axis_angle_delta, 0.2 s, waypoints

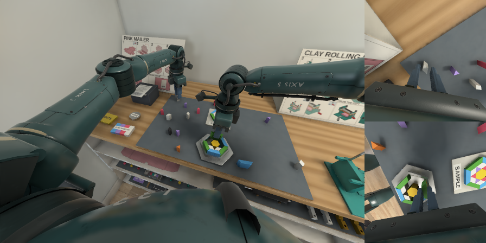R 425 -1 67, 0 0 -100, 100 1 0, 11. L 653 240 48, 3 -2 -100, -70 -71 -1, 26. Base. Camera 106 27 419, 67 23 -70, 33 -94 0

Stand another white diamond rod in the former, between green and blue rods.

right position: 0.0 -0.1 -1.0; gripper: 1.0
left position: 0.0 0.0 -0.2
